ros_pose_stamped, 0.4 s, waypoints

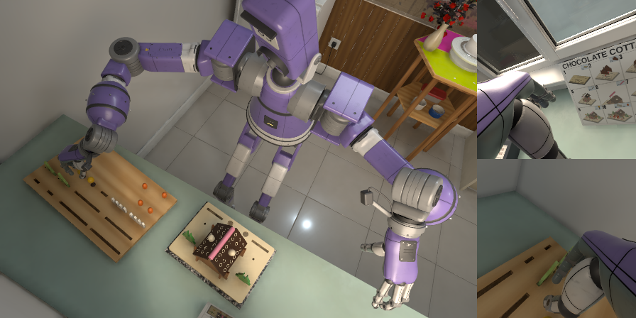R 519 -460 104, 14 2 -99, 22 -97 1, 9, tips 15 29 124, 16 64 125, 6 43 75, -10 41 66. L 463 399 396, 0 0 -100, -86 -50 0, 96, tips 15 12 123, 21 -106 124, 4 -106 125, -13 -107 122. Base. Camera 802 145 1057, -55 -16 -82, -47 87 14
right_pose: {position: {x: 0.5185, y: -0.4601, z: 0.1036}, orientation: {x: -0.991, y: -0.113, z: -0.071, w: 0.001}}
right_gripper: {position: 0.0091}
right_thumb: {thumb_x: 0.0154, thumb_y: 0.0294, thumb_z: 0.1240}
right_index: {index_x: 0.0155, index_y: 0.0637, index_z: 0.1252}
right_middle: {middle_x: 0.0059, middle_y: 0.0433, middle_z: 0.0747}
right_ring: {ring_x: -0.0098, ring_y: 0.0405, ring_z: 0.0659}
left_pose: {position: {x: 0.4631, y: 0.3992, z: 0.3959}, orientation: {x: 0.867, y: -0.499, z: 0.002, w: 0.001}}
left_gripper: {position: 0.0960}
left_thumb: {thumb_x: 0.0151, thumb_y: 0.0120, thumb_z: 0.1231}
left_index: {index_x: 0.0211, index_y: -0.1057, index_z: 0.1242}
left_middle: {middle_x: 0.0040, middle_y: -0.1062, middle_z: 0.1253}
left_ring: {ring_x: -0.0125, ring_y: -0.1069, ring_z: 0.1215}
base: {forward: 0.0000, left: 0.0000, turn_left: 0.000}

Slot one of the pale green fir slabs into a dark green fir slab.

right_pose: {position: {x: 0.5289, y: -0.5930, z: 0.1007}, orientation: {x: -0.990, y: 0.067, z: -0.120, w: -0.009}}
right_thumb: {thumb_x: 0.0155, thumb_y: 0.0292, thumb_z: 0.1240}
right_index: {index_x: 0.0154, index_y: 0.0640, index_z: 0.1251}
right_middle: {middle_x: 0.0058, middle_y: 0.0432, middle_z: 0.0742}
right_ring: {ring_x: -0.0098, ring_y: 0.0405, ring_z: 0.0660}
left_pose: {position: {x: 0.4632, y: 0.3992, z: 0.3959}, orientation: {x: 0.867, y: -0.499, z: 0.002, w: 0.001}}
